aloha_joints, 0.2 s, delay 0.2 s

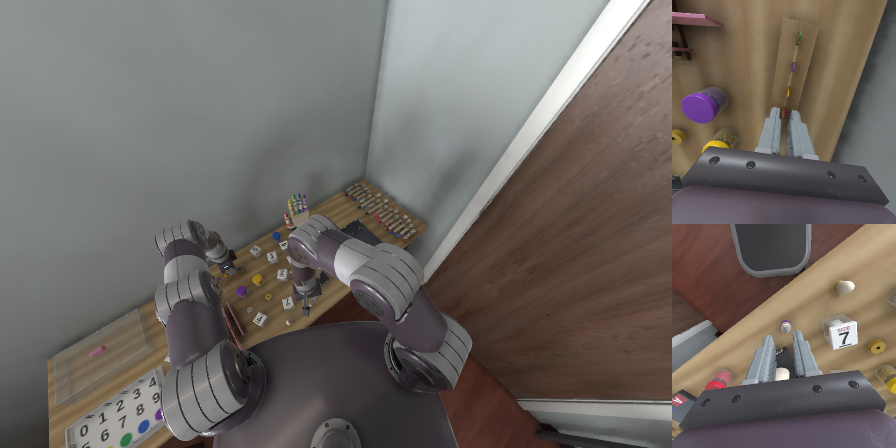R joints -41 48 45 77 0 11 36, 328 44 74, -1 -1 -100, -10 100 -1, 26. L joints 21 87 -5 68 -1 30 -88, 515 370 47, 0 1 -100, 92 39 0, 14. Torso joints 850. Base. Camera 18 -8 939, 60 -9 -79, -15 -99 0
[0.374, 1.520, -0.088, 1.185, -0.013, 0.518, -1.535, 0.15, -0.716, 0.829, 0.789, 1.348, -0.004, 0.185, 0.623, 0.28, 0.850, 0.000, 0.000, 0.000]

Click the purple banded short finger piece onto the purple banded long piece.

[0.374, 1.523, -0.088, 1.181, -0.012, 0.521, -1.537, 0.00, -0.714, 0.826, 0.792, 1.351, 0.011, 0.179, 0.605, 0.28, 0.850, 0.000, 0.000, 0.000]
